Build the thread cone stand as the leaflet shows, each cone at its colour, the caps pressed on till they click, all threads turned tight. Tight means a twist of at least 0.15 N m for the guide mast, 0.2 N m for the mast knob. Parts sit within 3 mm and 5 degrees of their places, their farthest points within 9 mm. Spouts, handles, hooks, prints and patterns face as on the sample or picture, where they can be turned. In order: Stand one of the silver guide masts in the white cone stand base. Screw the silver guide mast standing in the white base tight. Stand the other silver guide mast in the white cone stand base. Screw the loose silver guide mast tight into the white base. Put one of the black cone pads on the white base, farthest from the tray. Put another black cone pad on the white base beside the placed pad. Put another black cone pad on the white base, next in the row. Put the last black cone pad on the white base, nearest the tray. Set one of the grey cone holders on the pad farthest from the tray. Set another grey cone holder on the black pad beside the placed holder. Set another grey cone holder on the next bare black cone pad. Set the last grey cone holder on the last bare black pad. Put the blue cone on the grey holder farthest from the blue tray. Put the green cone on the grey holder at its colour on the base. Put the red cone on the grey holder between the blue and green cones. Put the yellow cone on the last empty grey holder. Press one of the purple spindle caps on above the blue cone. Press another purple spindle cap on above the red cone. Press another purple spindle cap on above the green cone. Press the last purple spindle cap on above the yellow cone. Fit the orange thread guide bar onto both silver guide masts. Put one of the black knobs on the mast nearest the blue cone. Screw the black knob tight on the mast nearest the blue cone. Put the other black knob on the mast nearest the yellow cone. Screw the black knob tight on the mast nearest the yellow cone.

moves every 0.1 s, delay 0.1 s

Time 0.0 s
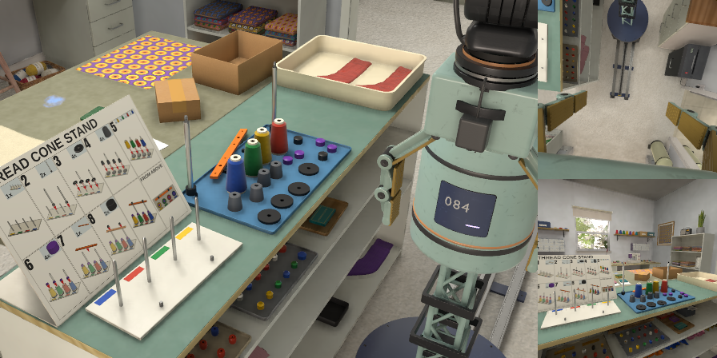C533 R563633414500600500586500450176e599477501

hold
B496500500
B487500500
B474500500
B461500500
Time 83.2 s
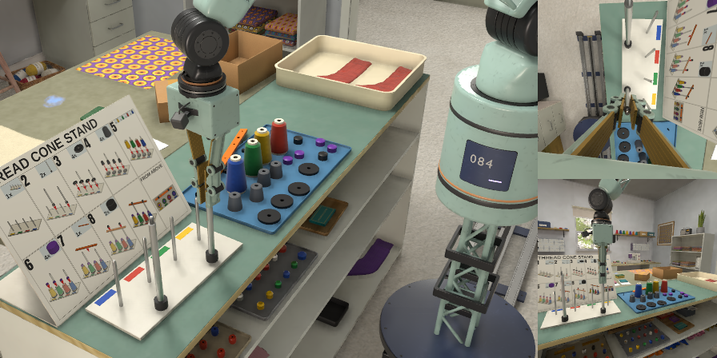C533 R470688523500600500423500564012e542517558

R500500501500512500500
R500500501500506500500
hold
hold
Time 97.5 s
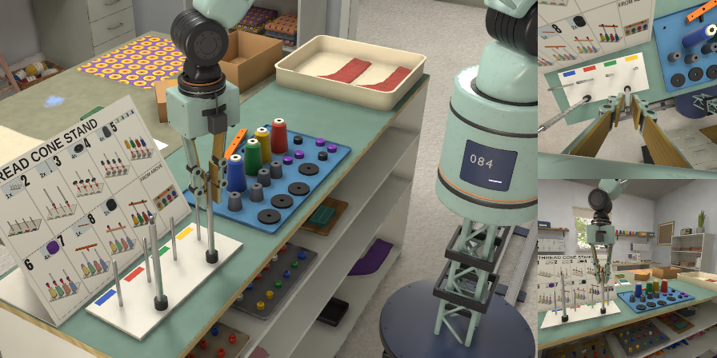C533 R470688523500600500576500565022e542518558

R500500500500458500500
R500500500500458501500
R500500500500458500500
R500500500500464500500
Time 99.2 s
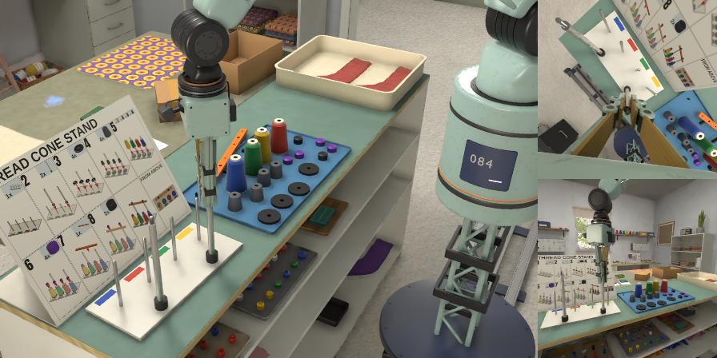C533 R470688523500600500475500597012e542518558

R500500500500503500500
R500500500500517500500
R500500500500533500500
R500500500500541500500
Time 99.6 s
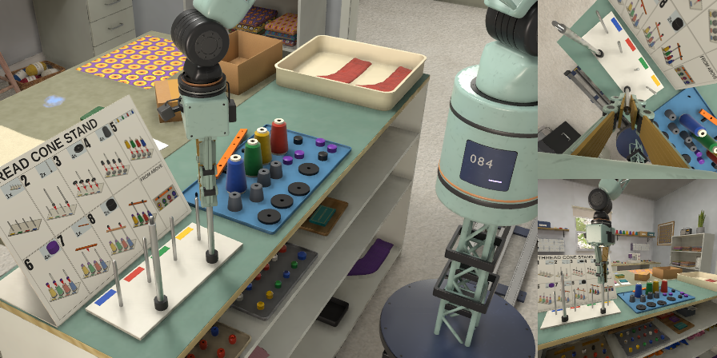C533 R470688523500600500479500598012e542518558

R500500500500543500500
R500500500500543500500
R500500500500542500500
R500500500500542500500
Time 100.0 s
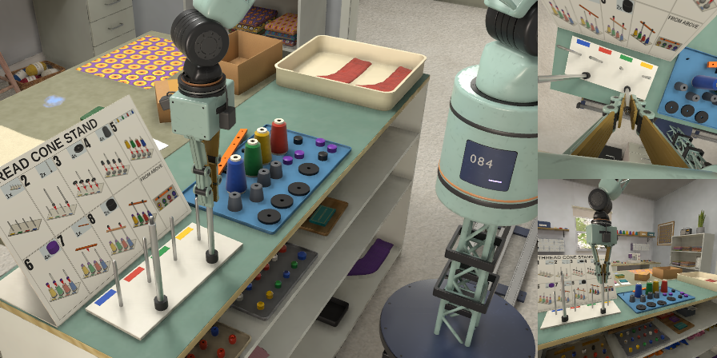C533 R470688523500600500544500590012e542518558

R500500500500543500500
R500500499500543500500
R500500499500542500500
R500500499500542500500
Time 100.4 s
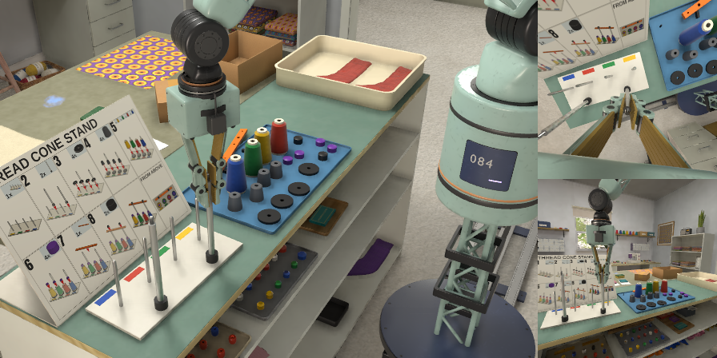C533 R470688523500600500588500547012e542518558

R499500499500543500500
R499500499500543500500
R499500499500542500500
R499500499500542500500
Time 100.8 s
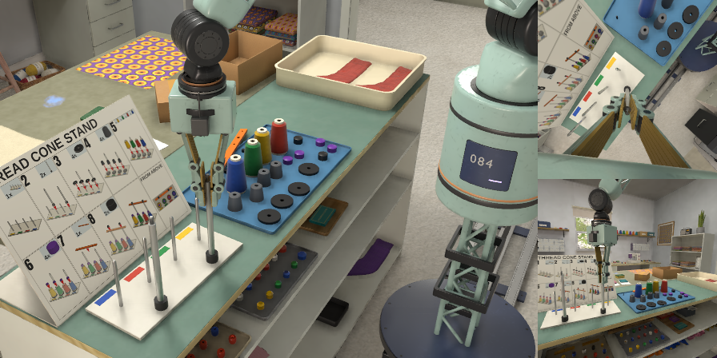C533 R470688523500600500599500487012e542518558

R499500499500543500500
R499500499500543500500
R498500499500542500500
R498500499500542500500
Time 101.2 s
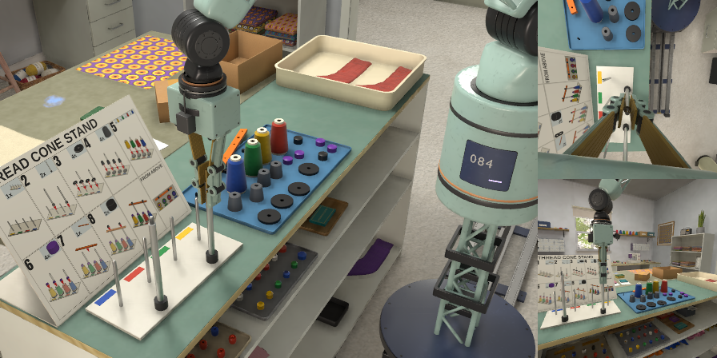C533 R470689523500600500573500432012e542518558

R498500499500542500500
R498500499500543500500
R498500500500543500500
R498500500500542500500
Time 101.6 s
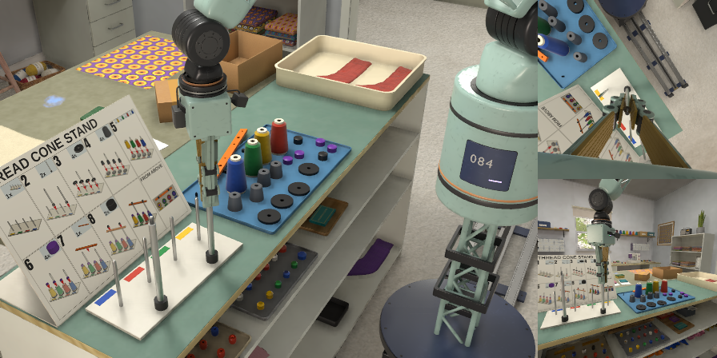C533 R470689523500600500520500402012e542518558

R498500500500542500500
R498500500500543500500
R498500500500543500500
R498500500500542500500
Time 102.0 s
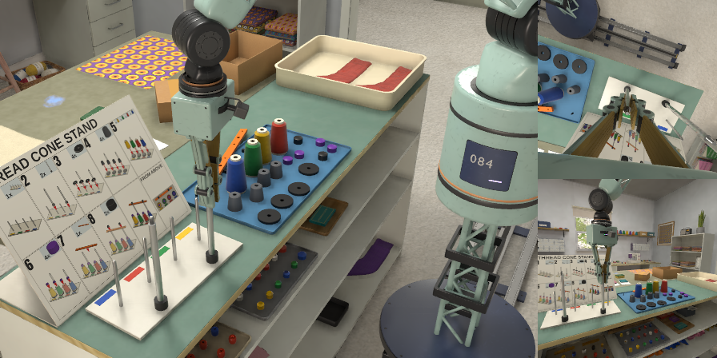C533 R470689523500600500459500409012e542518558

R498500500500542500500
R498500501500542500500
R498500501500542500500
R499500501500543500500
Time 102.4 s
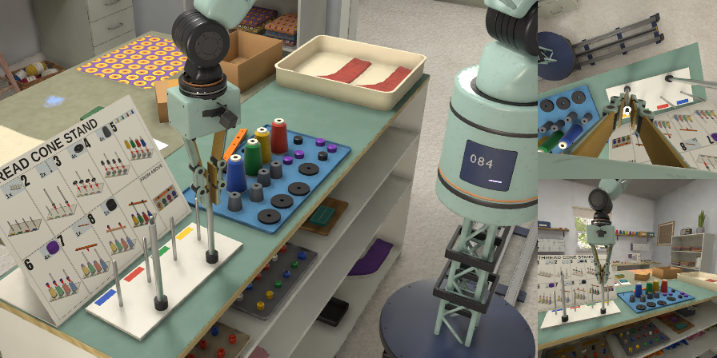C533 R470689522500600500418500443012e542518558

R499500501500543500500
R499500501500542500500
R499500501500542500500
R499500501500543500500
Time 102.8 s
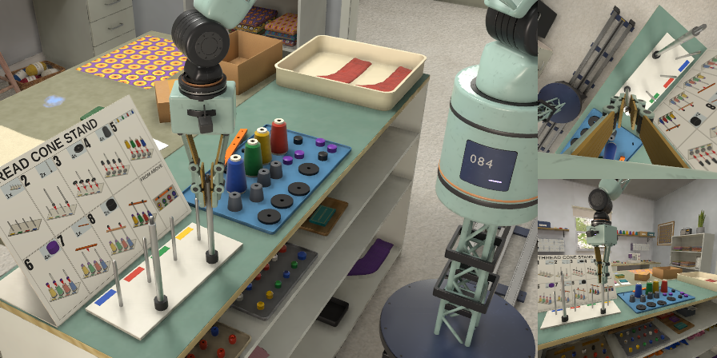C533 R470689522500600500400500509012e542518558

R499500501500542500500
R499500501500536500500
R500500501500529500500
R500500501500521500500
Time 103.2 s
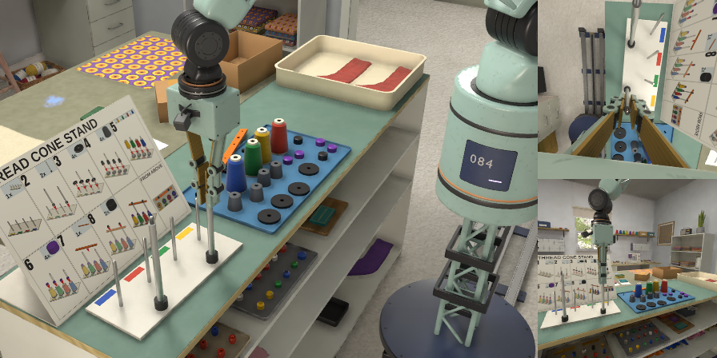C533 R470689523500600500422500563012e542518558

R500500501500513500500
R500500501500506500500
hold
hold
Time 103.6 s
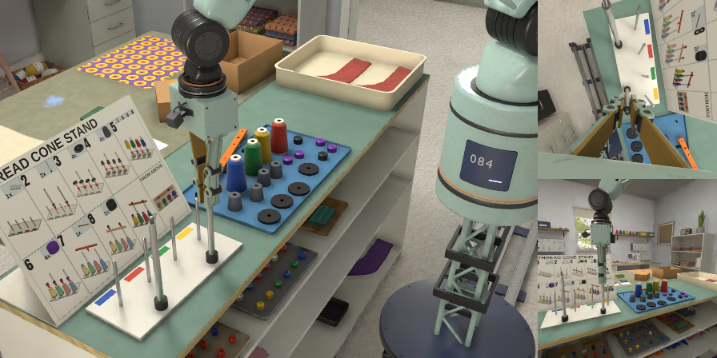C533 R470689523500600500438500578012e542518558

R500500501500500500510
hold
hold
hold
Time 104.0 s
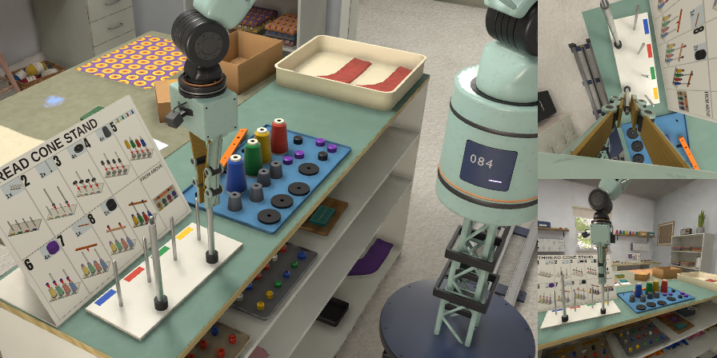C533 R470689523500600500438500579021e542518558

R500500500500496500500
R500500499500482500500
R500500500500467500500
R500500500500459500500
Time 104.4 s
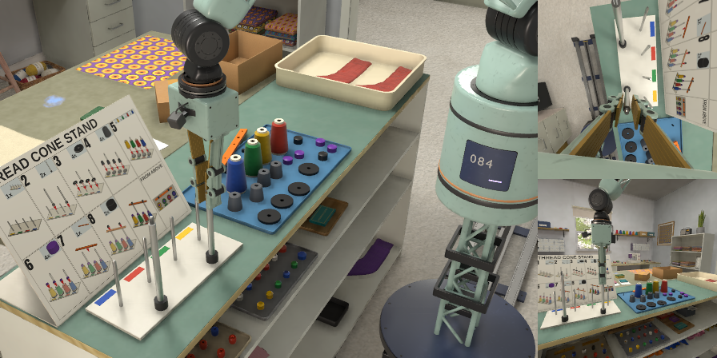C533 R470689523500600500426500567022e542518558

R500500500500457500500
R500500500500457500500
R500500500500457500500
R500500500500457500500
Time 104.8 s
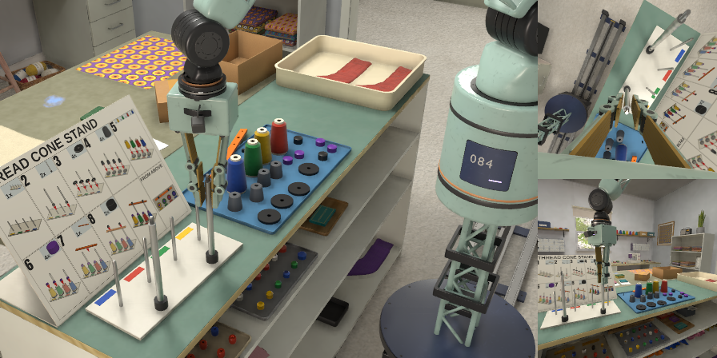C533 R470689523500600500401500511022e542518558

R500500500500457500500
R500500500500457500500
R500500500500457500500
R500500500500458500500
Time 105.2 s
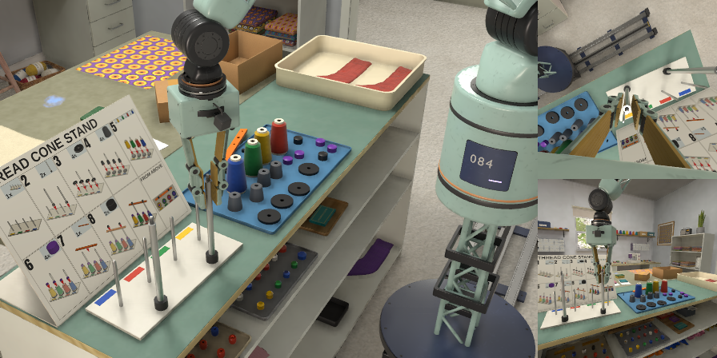C533 R470689523500600500410500457022e542518558

R500500500500458500500
R500500500500457500500
R500500500500457500500
R500500500500457500500
